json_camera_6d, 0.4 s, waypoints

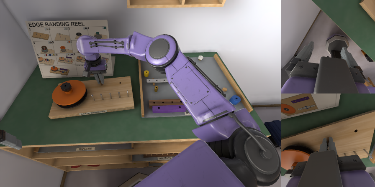R -212 -69 714, 0 61 79, 100 -3 2, 9. L -433 182 404, 0 61 79, 85 -41 32, 94. Base. Head -31 52. Camera 1382, 0 -61 -79
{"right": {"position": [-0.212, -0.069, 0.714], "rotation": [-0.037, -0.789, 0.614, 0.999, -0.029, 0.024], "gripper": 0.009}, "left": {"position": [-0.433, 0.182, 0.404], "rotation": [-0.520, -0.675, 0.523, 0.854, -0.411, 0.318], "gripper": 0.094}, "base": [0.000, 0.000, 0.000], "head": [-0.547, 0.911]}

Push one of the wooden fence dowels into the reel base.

{"right": {"position": [-0.213, -0.070, 0.713], "rotation": [-0.037, -0.789, 0.614, 0.999, -0.029, 0.024], "gripper": 0.024}, "left": {"position": [-0.433, 0.182, 0.405], "rotation": [-0.519, -0.676, 0.523, 0.855, -0.410, 0.319], "gripper": 0.094}, "base": [0.000, 0.000, 0.000], "head": [-0.549, 0.910]}
